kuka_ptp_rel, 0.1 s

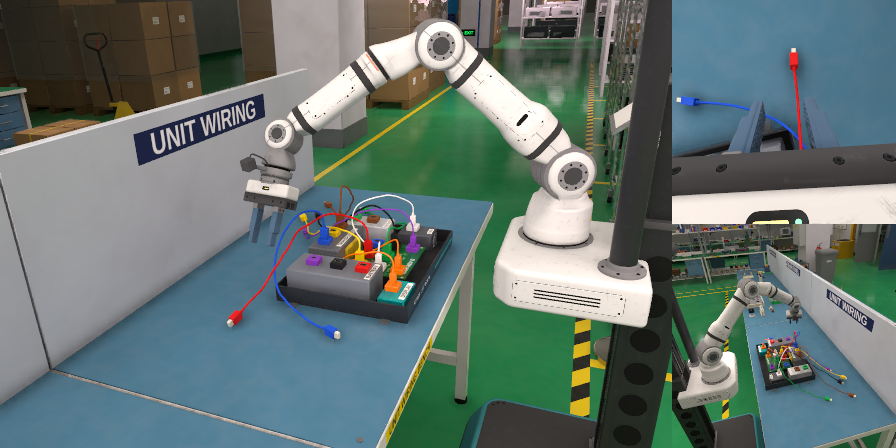R joints -25 41 84 33 45 103, 632 363 166, 6 45 -89, 99 -16 -1, 38. Torso joints 495. Base. Camera 25 1320 636, 38 -85 -37, -92 -40 -4

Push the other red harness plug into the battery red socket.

PTP_REL {A1 0.56, A2 2.73, A3 -0.01, A4 9.75, A5 -0.34, A6 -9.24}
